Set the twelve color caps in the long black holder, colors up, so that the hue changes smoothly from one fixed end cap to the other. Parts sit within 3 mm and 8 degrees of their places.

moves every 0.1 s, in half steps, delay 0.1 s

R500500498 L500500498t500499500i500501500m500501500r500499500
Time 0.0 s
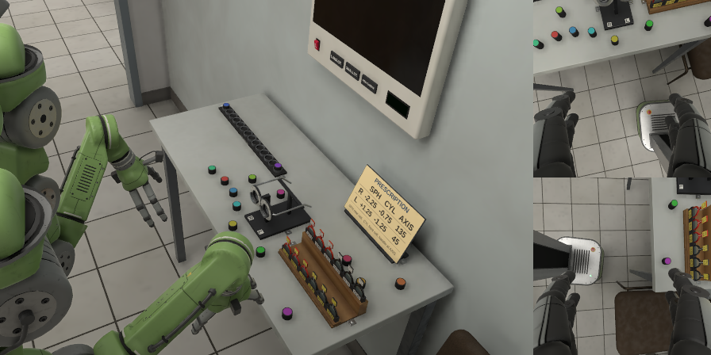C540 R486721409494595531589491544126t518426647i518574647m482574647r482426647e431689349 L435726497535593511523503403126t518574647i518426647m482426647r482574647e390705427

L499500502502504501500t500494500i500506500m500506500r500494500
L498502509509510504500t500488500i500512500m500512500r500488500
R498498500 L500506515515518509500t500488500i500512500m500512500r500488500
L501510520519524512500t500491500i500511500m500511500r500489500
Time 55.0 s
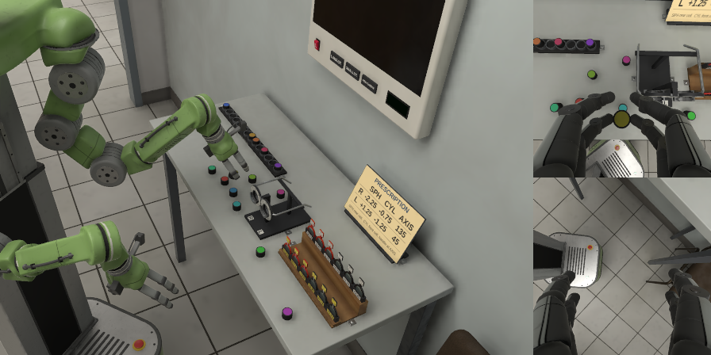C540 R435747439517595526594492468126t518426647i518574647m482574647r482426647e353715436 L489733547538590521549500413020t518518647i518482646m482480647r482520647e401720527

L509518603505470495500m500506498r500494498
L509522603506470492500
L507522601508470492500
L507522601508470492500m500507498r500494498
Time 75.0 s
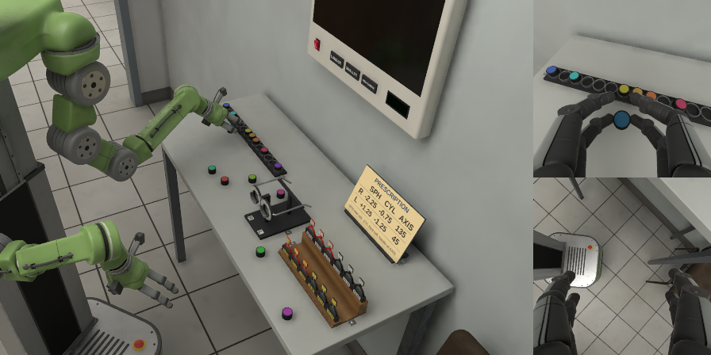C540 R435747439517595526594491468126t518426647i518574647m482574647r482426647e354716435 L480751632550568553572500431020t518518646i518482646m482480647r482519647e402725539

L493496588502462500500
L493496588500462500500r500492497
L493496588500462500500
L493498588502462500500m500509497r500491497
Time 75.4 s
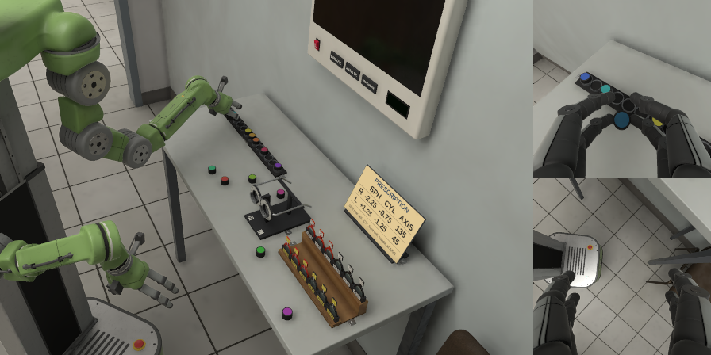C540 R435747439517595526594491468126t518426647i518574647m482574647r482426647e354716435 L478750652534569564589500454020t518518646i518482646m482481647r482519646e411721551

L493500588502464501500
L492506582500466502500
L494514574500468500500
L494524557502476500500m500510497r500490497
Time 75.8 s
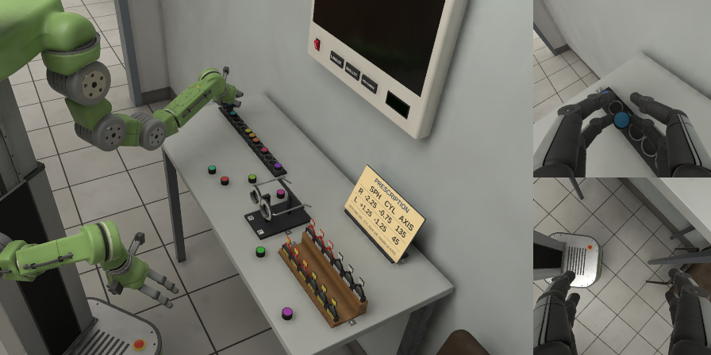C540 R435747439517595526594491468126t518426647i518574647m482574647r482426647e354716435 L476752671516569571598500478020t518518646i518482646m482481647r482519646e420714564

L496528540502484500500
L499528519500490500500
L499524504
L499514496r500489498
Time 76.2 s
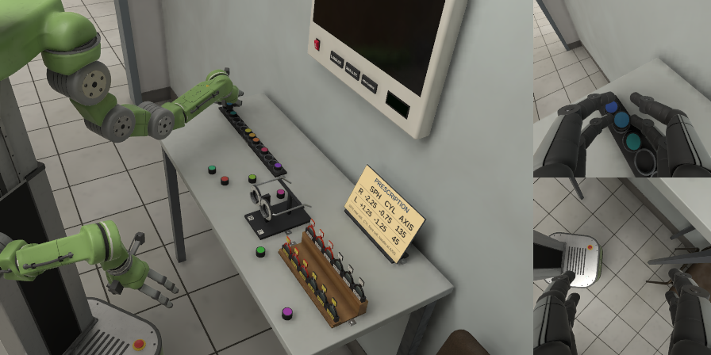C540 R435747439517595526594491468126t518426647i518574647m482574647r482426647e354716435 L475759677510568572599500487020t518518646i518482646m482481647r482519646e424712569

Lm500511497
hold
Lr500489497
L498500500r500489496
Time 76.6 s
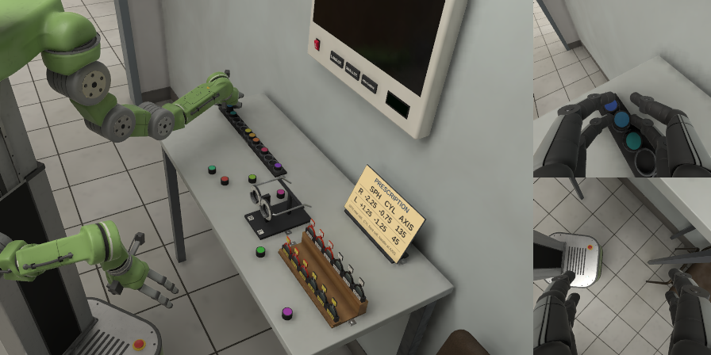C540 R435747439517595526594492468126t518426647i518574647m482574647r482426647e354716435 L476759676510568572599500487020t518518646i518482646m482481647r482519648e424712569

L498504500
L498510499t500502501i500498501m500510497r500490496
L498514499t500502500m500510496
L498512499t500503500i500497500m500508496r500492496
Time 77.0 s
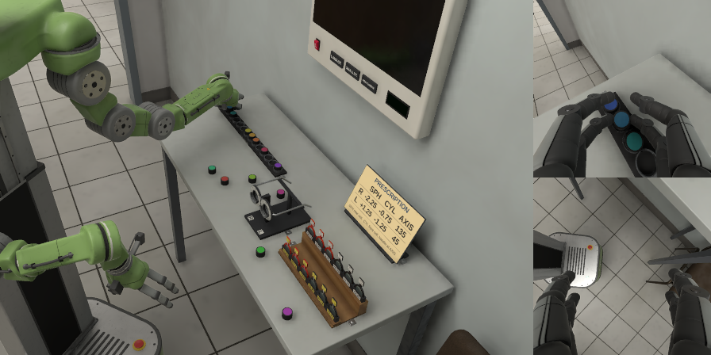C540 R435747439517595526594492468126t518426647i518574647m482574647r482426647e354716435 L475762676510568572599500487023t518519647i518481647m482481647r482519647e424712569

L498508499t500507500i500493500m500503497r500498497
L498506499t500506500m500501497r500499497
Lm500500498r500500497
Lm500499499r500501498
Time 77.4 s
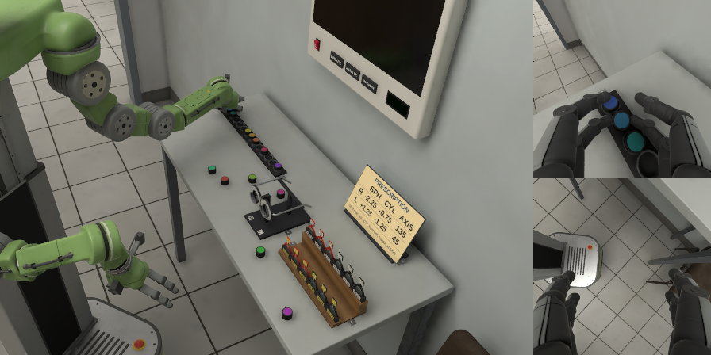C540 R435747439517595526594491468126t518426647i518574647m482574647r482426647e354716435 L475763676510568572599500487035t518526647i518475647m482480645r482520645e424712569

Lm500499500r500502500
Lm500498501r500503501
Lm500497501r500504502
L498494499m500496502r500504502
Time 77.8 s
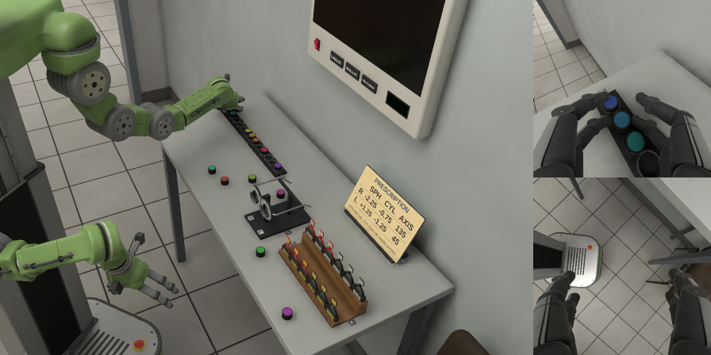C540 R435747439517595526594492468126t518426647i518574647m482574647r482426647e354716435 L475763676510568572599500487036t518526647i518474647m482478645r482523645e424712569

L498474499
L497452495500502500500r500502501
L495446472500508500500m500499500
L492458442500514500500m500499500
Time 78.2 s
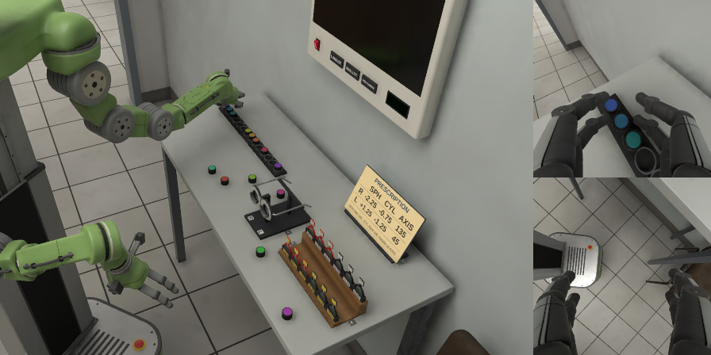C540 R435747439517595526594492468126t518426647i518574647m482574647r482426647e354716435 L475756674512568572599500484036t518526647i518474647m482475647r482526647e422713566

L487474417500522500500
L485486401498526500500
L484494395498526500500
L486496394498528500500
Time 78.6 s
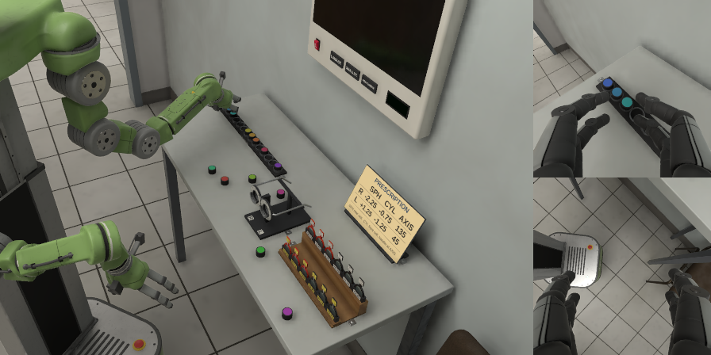C540 R435747439517595526594492468126t518426647i518574647m482574647r482426647e354716435 L473752653524569568594500467036t518526647i518474647m482474647r482526647e411721550

L486500394498528500500
L486500394498528500500
L486500394500528500500
L486500394500528500500
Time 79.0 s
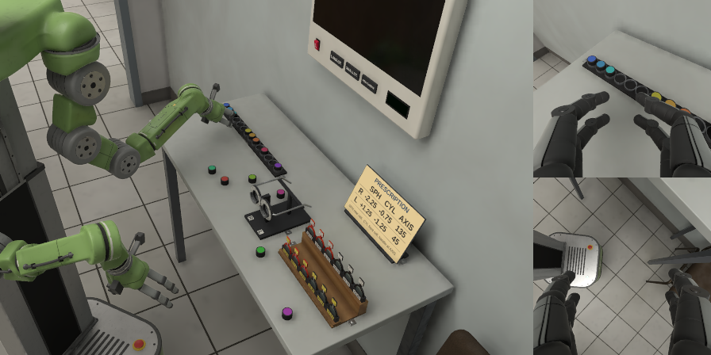C540 R435747439517595526594492468126t518426647i518574647m482574647r482426647e354716435 L471752630538569562585500448036t518526647i518474647m482474647r482526647e399725534

L486502394498528500500
L486502394498528500500
L488502394498528500500
L488504396498528500500
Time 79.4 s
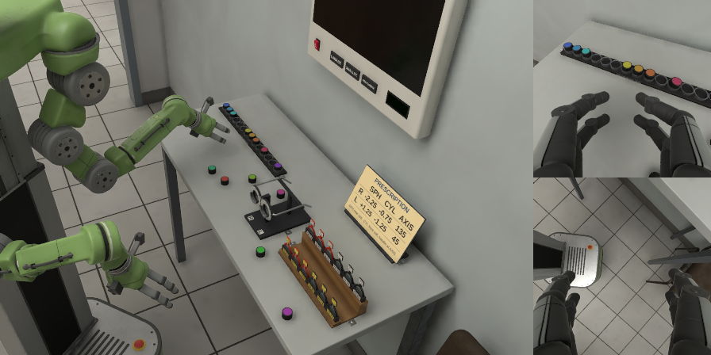C540 R435747439517595526594492468126t518426647i518574647m482574647r482426647e354716435 L468752607549570552573500431036t518526647i518474647m482474647r482526647e386724519

L488510402498526500500
L488516412498524500500
L491522432498518500500
L495526456498512500500
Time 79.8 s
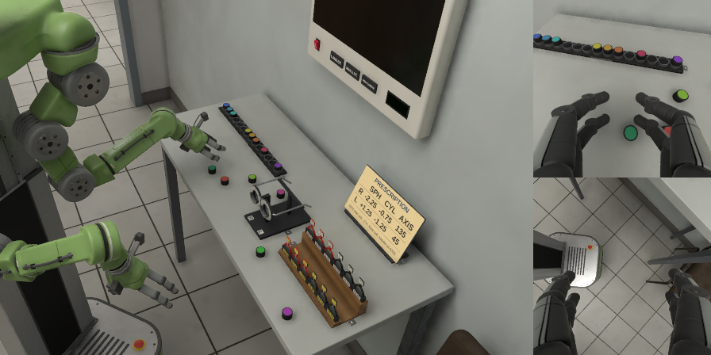C540 R435747439517595526594491468126t518426647i518574647m482574647r482426647e354716435 L466755588556571543560500420036t518526647i518474647m482474647r482526647e375721510

L497520478500508500500
hold
hold
hold
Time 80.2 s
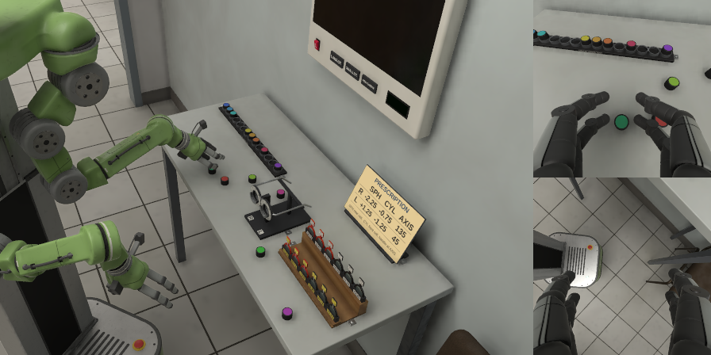C540 R435747439517595526594491468126t518426647i518574647m482574647r482426647e354716435 L466758585558571541557500418036t518526647i518474647m482474647r482526647e373721508

hold
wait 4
L498520500
L498538500t500497500i500502500m500502500r500498500
L500536500t500497499i500505499m500505499r500495499
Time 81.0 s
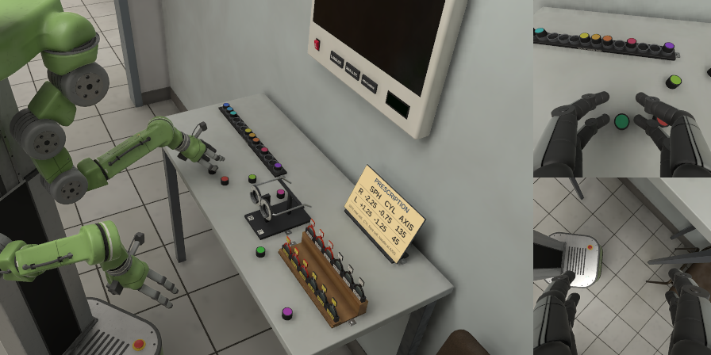C540 R435747439517595526594491468126t518426647i518574647m482574647r482426647e354716435 L466762585558571541557500418036t518526647i518474647m482474647r482526647e373722508

L500524500t500498500i500502500m500502500r500498500
L498510500t500498499i500504499m500504499r500496499
Lt500500501i500499500m500499500r500501500
hold
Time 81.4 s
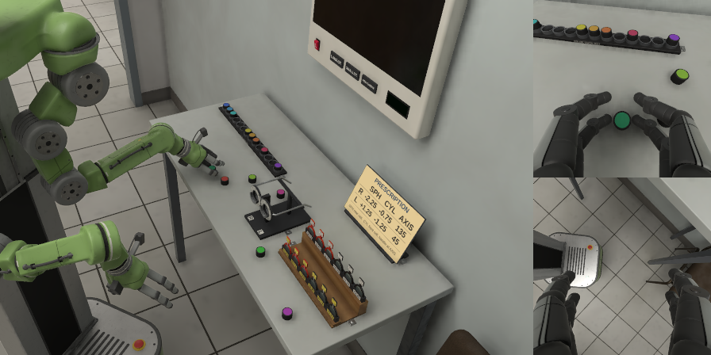C540 R435747439517595526594491468126t518426647i518574647m482574647r482426647e354716435 L466765585558571541557500418029t518523646i518478646m482478646r482522646e373722508

L500500500t500499501i500502501m500501501r500499501
Lt500495500i500504501m500504501r500496501
hold
Lt500498499i500503499m500502499r500498499
L498496500t500495498i500507497m500507497r500493497
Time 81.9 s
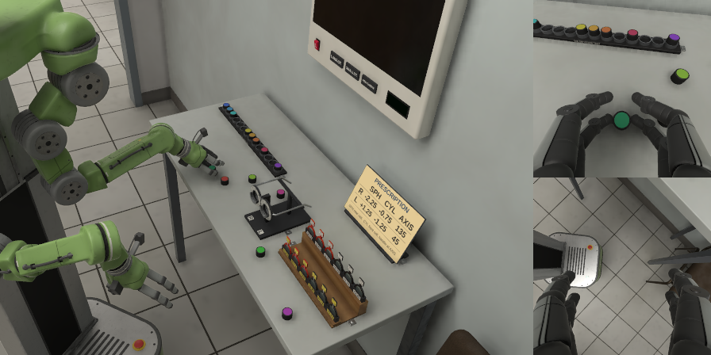C540 R435747439517595526594491468126t518426647i518574647m482574647r482426647e354716435 L466765585558571541557500418023t518519647i518480647m482479647r482520647e373722508

L498476500t500499500i500501499m500503499r500497499
L499454504500498500500m500503500
L505444521500492500500i500498501
L511448545500486500500i500499501r500497500
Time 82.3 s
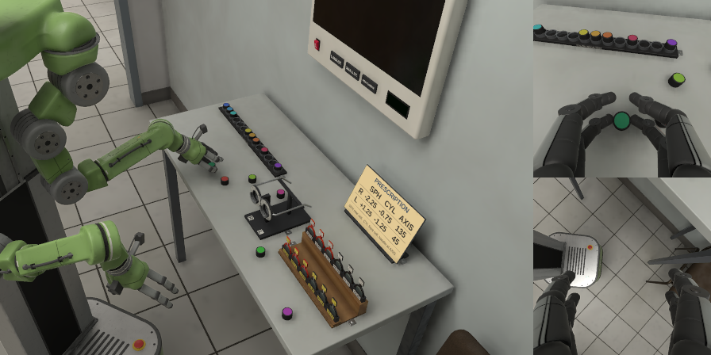C540 R435747439517595526594491468126t518426647i518574647m482574647r482426647e354716435 L466759586557571542559500419019t518518646i518483646m482480647r482520647e374722509

L517460574500476500500m500504500r500496500
L522474594500470500500
L523486601500468500500r500495499
L524494603500466500500m500505499r500495499
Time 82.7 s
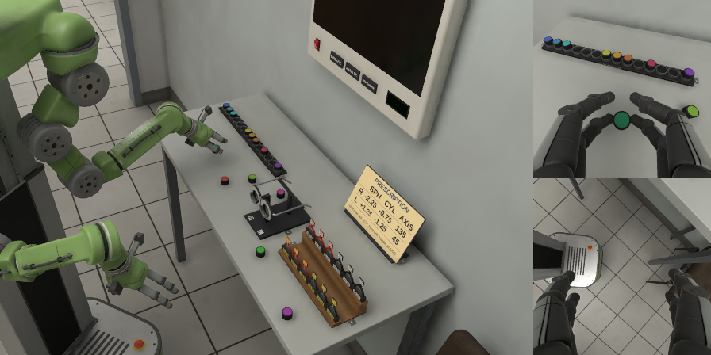C540 R435747439517595526594491468126t518426647i518574647m482574647r482426647e354716435 L470751603549571551572500431020t518518646i518482647m482480648r482520647e387723521

L524498603500466500500
L524498603500466500500r500495498
L523498601500468500500m500506498r500494498
L523498601502468500500
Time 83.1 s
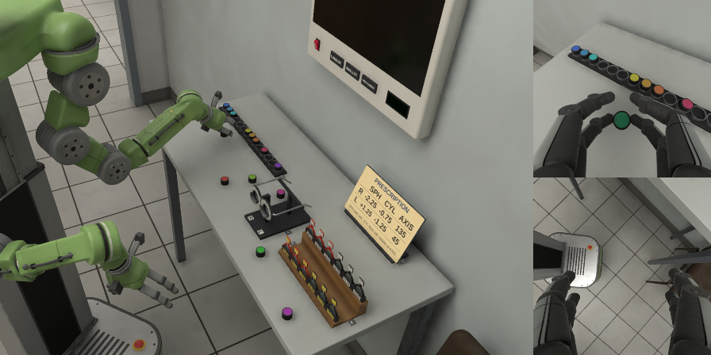C540 R435747439517595526594491468126t518426647i518574647m482574647r482426647e354716435 L475751626534571561587500451020t518518646i518482647m482480648r482520647e403722536

L522500604502466500500
L522500602500468500500r500494498
L522504596502470500500m500507497r500493498
L519512584502472500500
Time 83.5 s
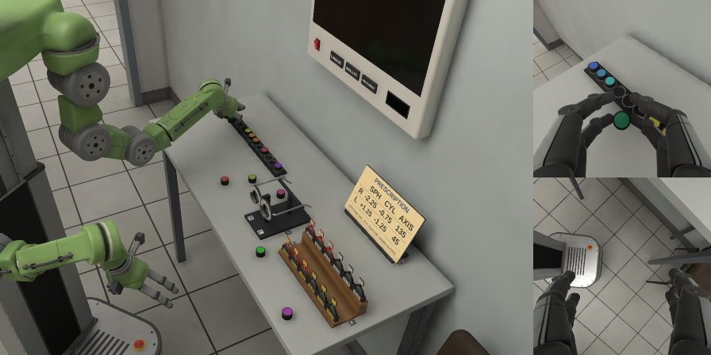C540 R435747439517595526594491468126t518426647i518574647m482574647r482426647e354716435 L480751649519571568596500474020t518518646i518482647m482480647r482519647e418716553

L514522563500478500500
L510528539500486500500
L502530518m500508498r500492498
L499524502502498500500
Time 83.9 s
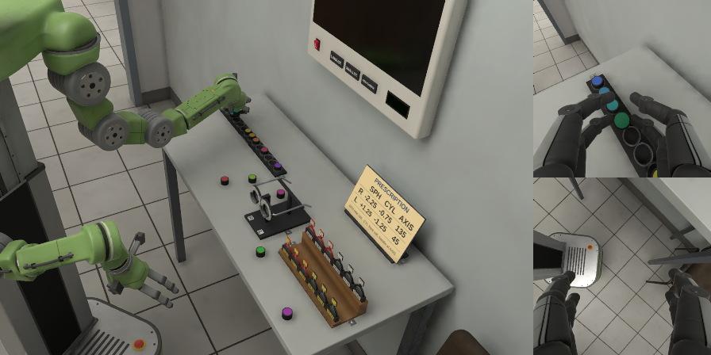C540 R435747439517595526594491468126t518426647i518574647m482574647r482426647e354716435 L483757662508571570599500488020t518518646i518482647m482481647r482519647e425712561

L497514497
Lm500508497r500492497
hold
Lm500509497r500491497
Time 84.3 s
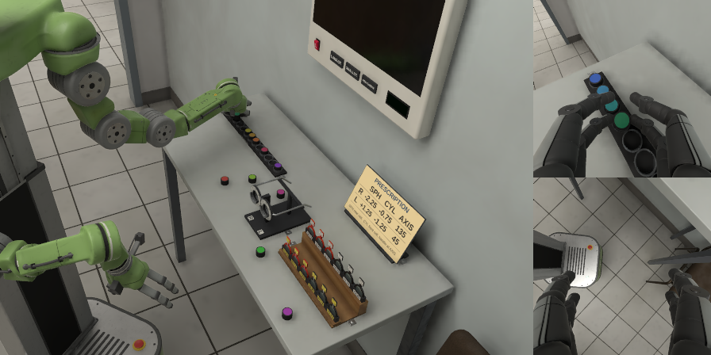C540 R435747439517595526594492468126t518426647i518574647m482574647r482426647e354716435 L483759662508571570599500488020t518518646i518482647m482481647r482519647e425713561

hold
L498504500
L498510500t500502500i500498500m500507497r500493497
L496514501
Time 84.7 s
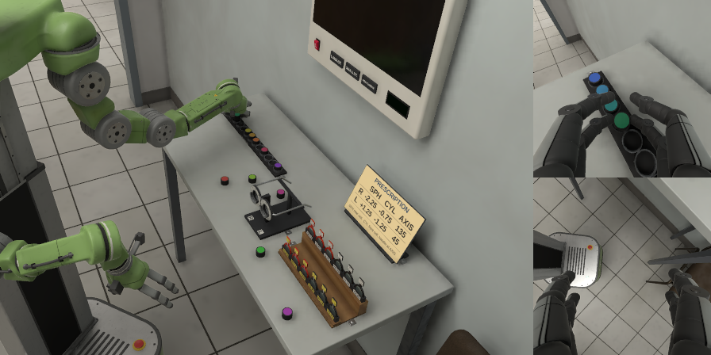C540 R435747439517595526594492468126t518426647i518574647m482574647r482426647e354716435 L483761662508571570599500488020t518518647i518482647m482481647r482519647e425713561

L498512500t500503500i500497500m500506498r500494497
L498508500t500507500i500493500m500500498r500500498
L498504499m500499499r500501498
Lm500498499r500502499
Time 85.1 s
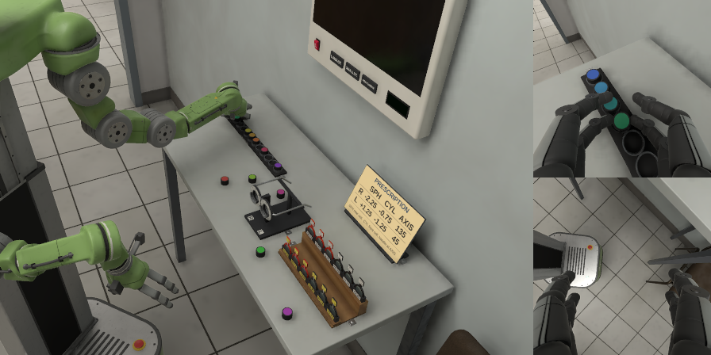C540 R435747439517595526594492468126t518426647i518574647m482574647r482426647e354716435 L483763662508571570599500488033t518525647i518476647m482480645r482520645e425713562

Lm500498500r500503500
Lm500497500r500504500
Lm500496501r500504501
hold
Lm500497501r500502501
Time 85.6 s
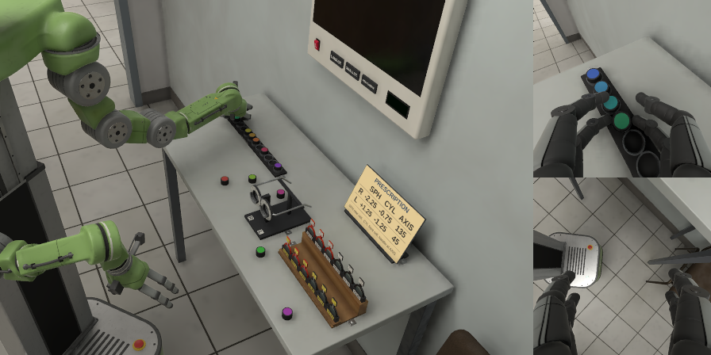C540 R435747439517595526594492468126t518426647i518574647m482574647r482426647e354716435 L483764662508571570599500488036t518526647i518474647m482475646r482525646e425713561

Lr500501501
Lr500501501
L498496499
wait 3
L498474499
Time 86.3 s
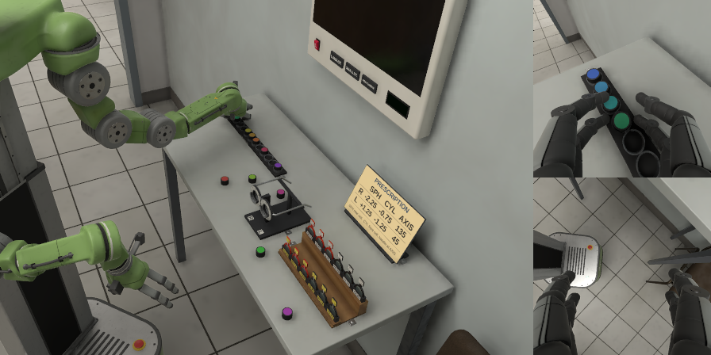C540 R435747439517595526594492468126t518426647i518574647m482574647r482426647e354716435 L483763662508571570599500488036t518526647i518474647m482474646r482526647e425713561

L499450494500502500500
L503448472500508498500
L507460445500516500500
L511472421500524500500
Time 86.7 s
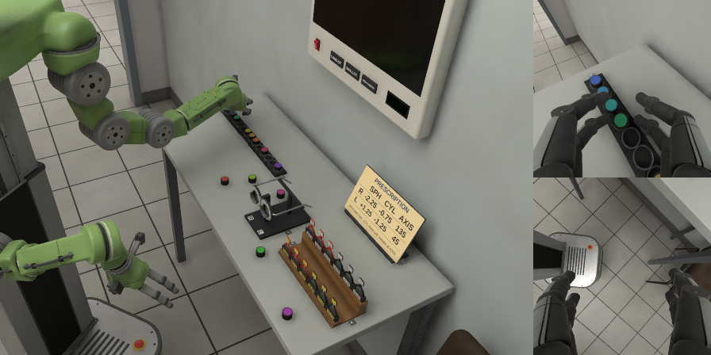C540 R435747439517595526594492468126t518426647i518574647m482574647r482426647e354716435 L484755658511571570599500484036t518526647i518474647m482474646r482526647e422714557

L515484405498528500500
L518494399498530500500
L518498399500530500500
L515500397500530500500
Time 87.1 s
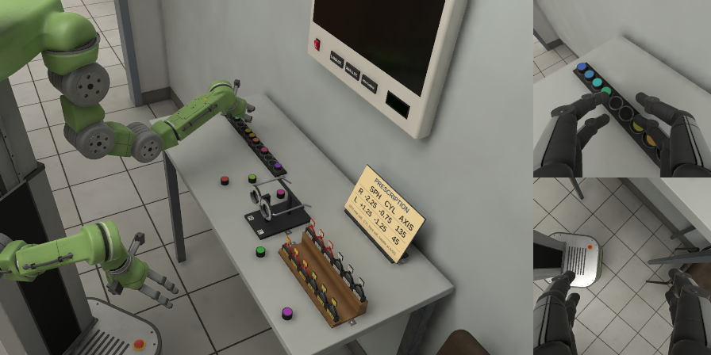C540 R435747439517595526594492468126t518426647i518574647m482574647r482426647e354716435 L488752637526571566593500464036t518526647i518474647m482474646r482526647e414719544

L516500399498530500500e461518452
L518500399498530500500e463516458
L517500397498530500500e461512460
L517500397498530499500e462506464
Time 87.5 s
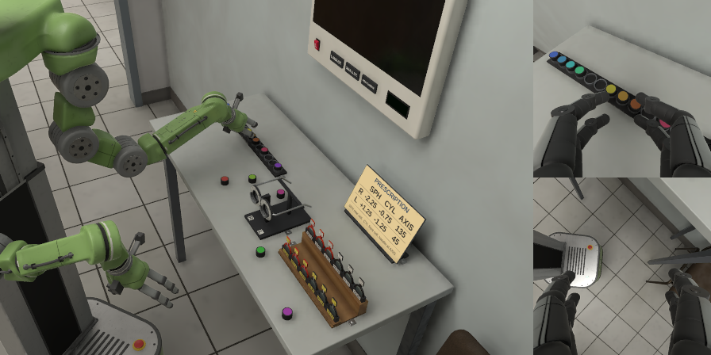C540 R435747439517595526594492468126t518426647i518574647m482574647r482426647e354716435 L492752615539571558583501444036t518526647i518474647m482474646r482526647e405723534

L518502399498530500500e463504468
L518504399500530500500e465504474
L518506399500530500500e465504476
L517508405498528500500e471504483
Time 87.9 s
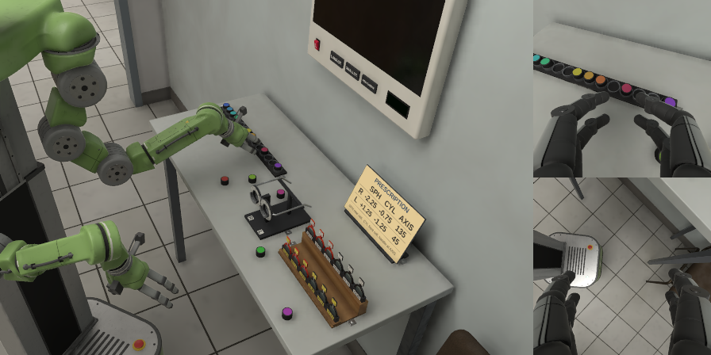C540 R435747439517595526594492468126t518426647i518574647m482574647r482426647e354716435 L497752592551571548568501427036t518526647i518474647m482474646r482526647e397723528

L513514414498526500500
L510524434498520500500
L508526457498514499500
L501518479
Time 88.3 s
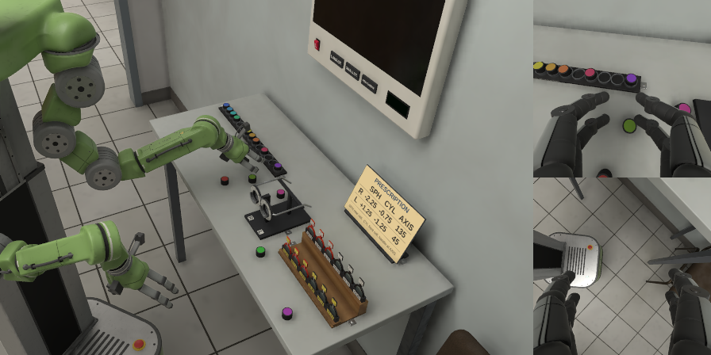C540 R435747439517595526594492468126t518426647i518574647m482574647r482426647e354716435 L500756575558572539555501417036t518526647i518474647m482474646r482526647e392724526

L499506494
L498500500500502500500
hold
hold
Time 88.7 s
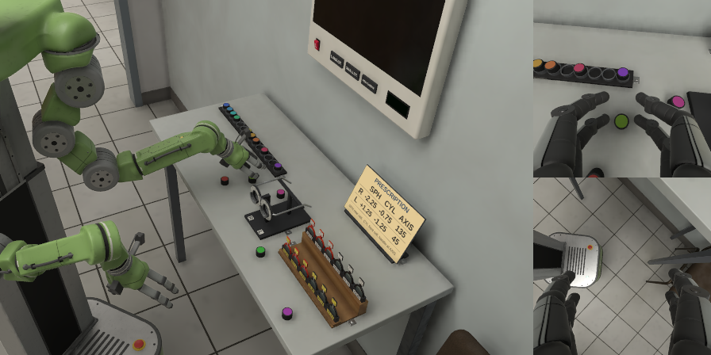C540 R435747439517595526594492468126t518426647i518574647m482574647r482426647e354716435 L501758574559572537553500415036t518526647i518474647m482474646r482526647e392724525

L498518500
L498536500t500497500i500503500m500502500r500497500
L498534499t500497499i500504499m500504499r500496499
L498522499t500494499i500510498m500509498r500490498
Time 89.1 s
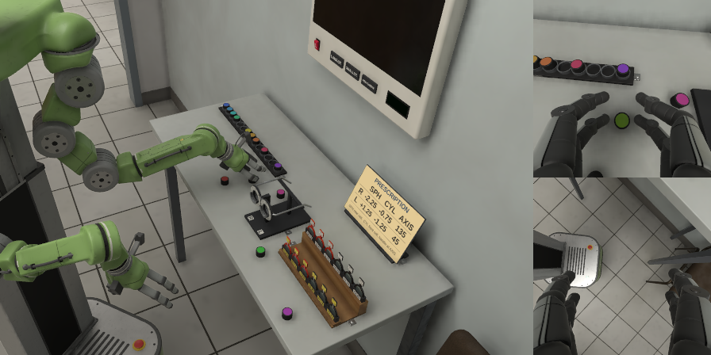C540 R435747439517595526594492468126t518426647i518574647m482574647r482426647e354716435 L501763574559572537553500415034t518525647i518475647m482475646r482525647e391725525

L498512500t500499500i500501500m500501500r500499500
Lt500497499i500505499m500504499r500495499
Lt500502501i500496501m500497502r500504501
Lt500499501i500501501m500500501r500499501
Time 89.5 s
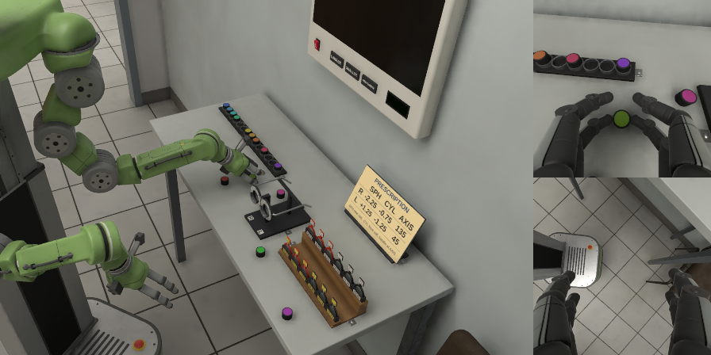C540 R435747439517595526594492468126t518426647i518574647m482574647r482426647e354716435 L501765574559572537553500415028t518522646i518479646m482478647r482522646e391726525

Lt500497501i500502501m500498501r500501501
Lt500499500i500500501m500501500
Lt500496498i500506498m500508498r500493498
Lt500498500i500501500m500502500r500497500
Lt500499500i500503500m500501500r500498500
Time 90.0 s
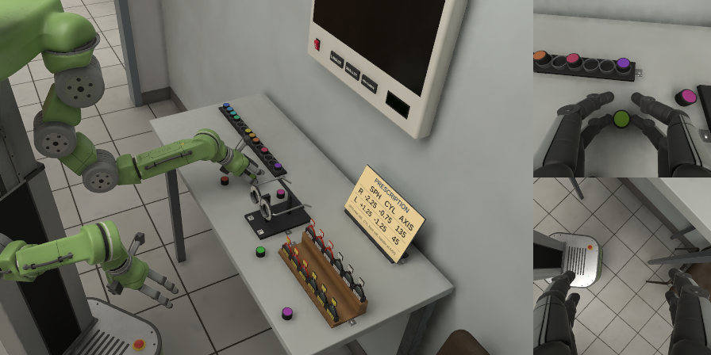C540 R435747439517595526594492468126t518426647i518574647m482574647r482426647e354716435 L501765574559572537553500415020t518518646i518483646m482480646r482520646e391726525

Lt500497499i500506498m500506498r500493498
Lt500493498i500511496m500511496r500488496
L498494499t500493497i500511495m500513495r500487495
L498476499i500507497m500512496
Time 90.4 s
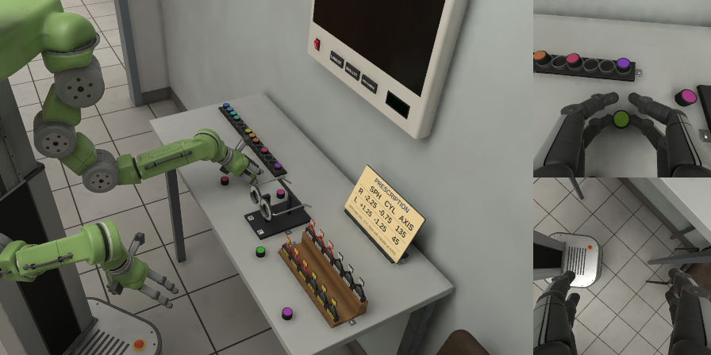C540 R435747439517595526594492468126t518426647i518574647m482574647r482426647e354716435 L501765574559572537553500415006t518513644i518491643m482480646r482518646e391726525

L499454502500498500500t500505503i500491504m500502501r500499501
L495446522500492500500t500507503
L493448545500484500500m500503501
L490460568500474500500m500504500
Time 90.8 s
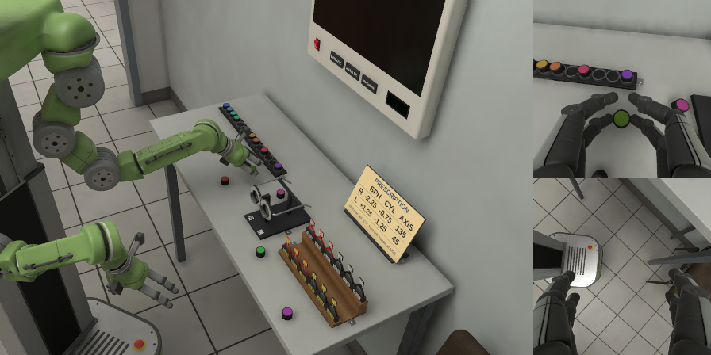C540 R435747439517595526594492468126t518426647i518574647m482574647r482426647e354716435 L500754579557572540558500419018t518518646i518484647m482480647r482520648e394724526

L489474587500468500500i500498500r500497499
L489484596500466500500m500505499
L488492598500466500500r500496498
L486498598502466500500
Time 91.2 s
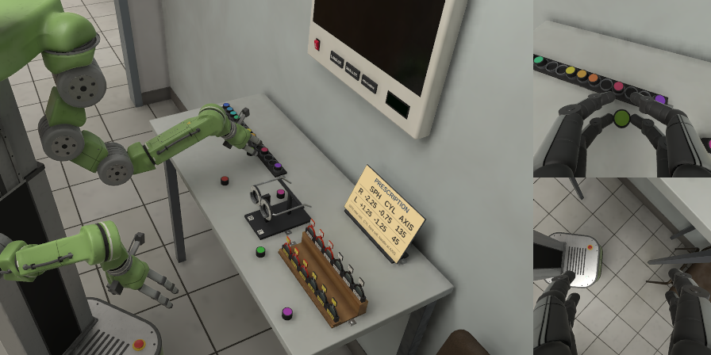C540 R435747439517595526594492468126t518426647i518574647m482574647r482426647e354716435 L497751599545572552576500435020t518518646i518482647m482480648r482520648e403722531

L486498598502466500500m500505498
L486498598500466500500r500495498
L485498597500466500500m500506498
L486498598502466500500r500494498
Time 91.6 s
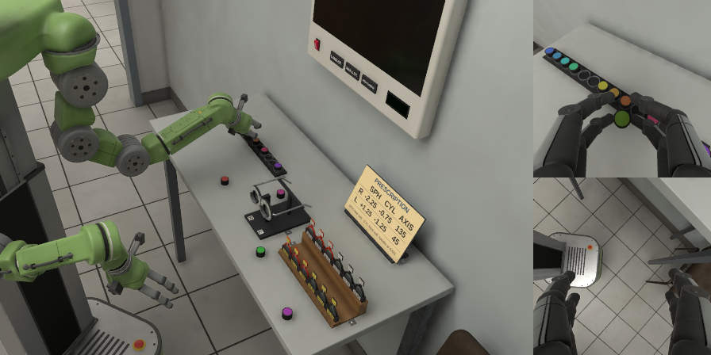C540 R435747439517595526594491468126t518426647i518574647m482574647r482426647e354716435 L494751621530572562590500457021t518518646i518482647m482481647r482520647e413720540

L488500598502466501500m500506498
L488506590500468502500r500494498
L487512580500470500500r500493498
L490522558502478500500m500506497
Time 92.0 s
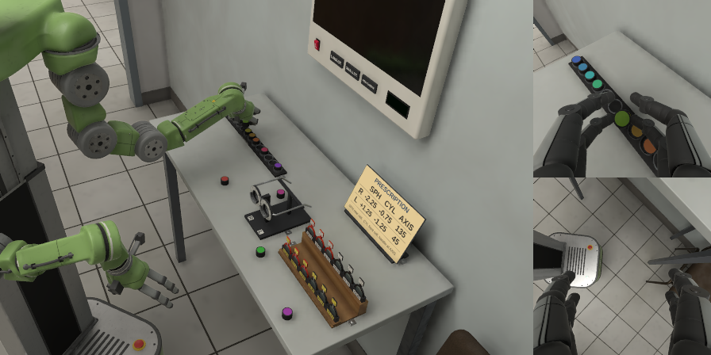C540 R435747439517595526594491468126t518426647i518574647m482574647r482426647e354716435 L491753642514573567598500480021t518518646i518482647m482481647r482520647e423715551

L493528537502486500500
L496528517m500507497r500492498
L497522503500498500500
L498512499m500507498
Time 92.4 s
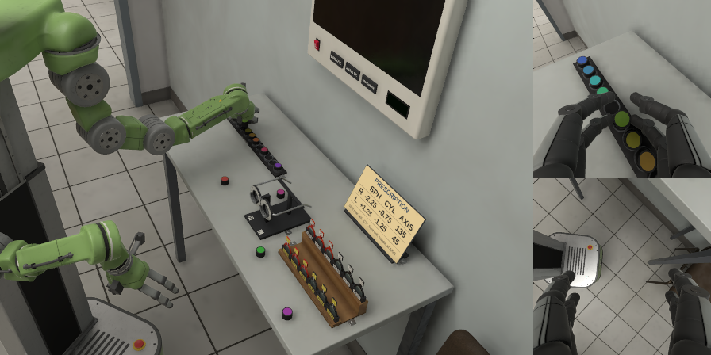C540 R435747439517595526594491468126t518426647i518574647m482574647r482426647e354716435 L490759647509572569599501486021t518518646i518482647m482481646r482520647e426714554

Lr500491498
hold
Lm500508498
hold
L497504497
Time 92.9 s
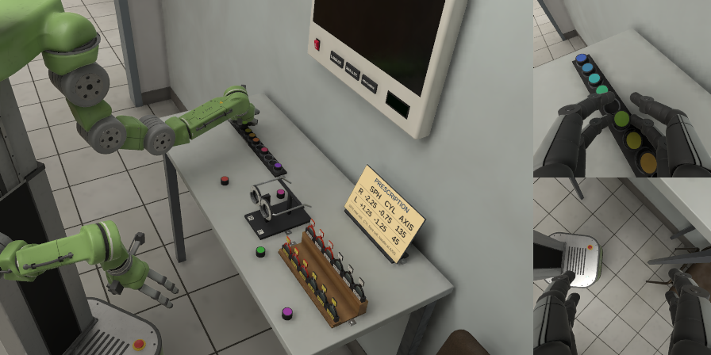C540 R435747439517595526594492468126t518426647i518574647m482574647r482426647e354716435 L491759647509572569599501486021t518518646i518482647m482480647r482519647e426715554

L495510497t500502500i500498500m500507498r500493497
L496514499
L498514499t500503500i500497500m500505498r500495498
L498510499t500506500i500493500m500500498r500500498
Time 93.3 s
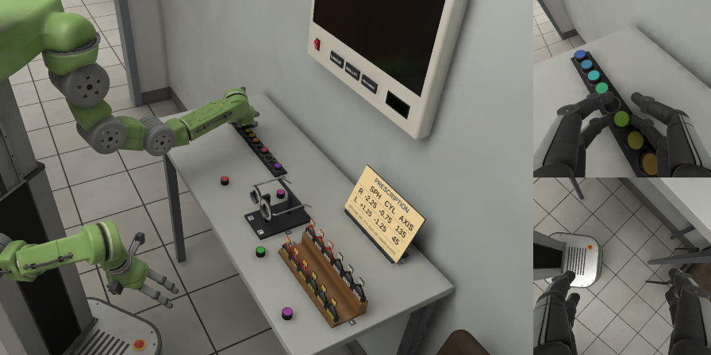C540 R435747439517595526594492468126t518426647i518574647m482574647r482426647e354716435 L490762647509572569599501486024t518520646i518480647m482480647r482519646e426715554

L498504499t500506500m500499498r500502498
L498500500m500498499r500502499
Lm500497500r500503500
L498498499m500496501r500504501
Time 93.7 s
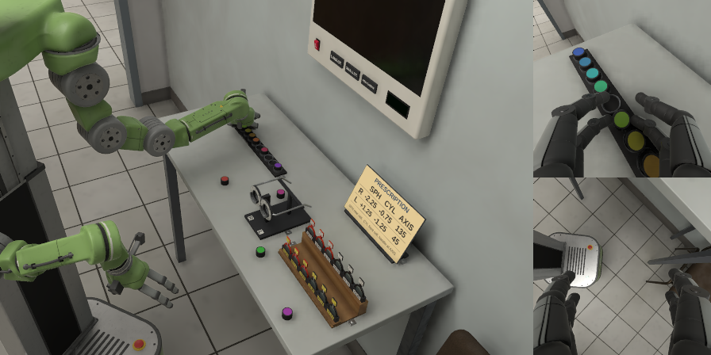C540 R435747439517595526594492468126t518426647i518574647m482574647r482426647e354716435 L490763647509572569599501486036t518526646i518474647m482478645r482521645e426715554

Lm500496501r500504501
L498494499m500497501
L498472499r500502501
L499452494
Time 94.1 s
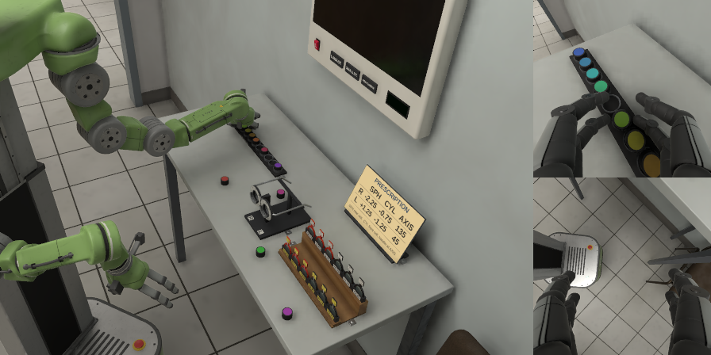C540 R435747439517595526594492468126t518426647i518574647m482574647r482426647e354716435 L490761647509572569599501486036t518526646i518474647m482475646r482525646e426715554

L501448473500506498500
L505452445500512498500
L507458420500514500500
L509464405500518500500
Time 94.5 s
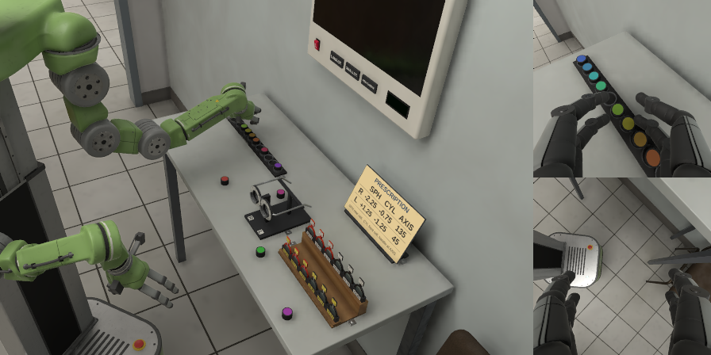C540 R435747439517595526594492468126t518426647i518574647m482574647r482426647e354716435 L492751636515572568598500479036t518526646i518474647m482474646r482526647e421716547

L512470400498520500500
L513474398498520500500
L513476396499520502500
L511478396499520502500
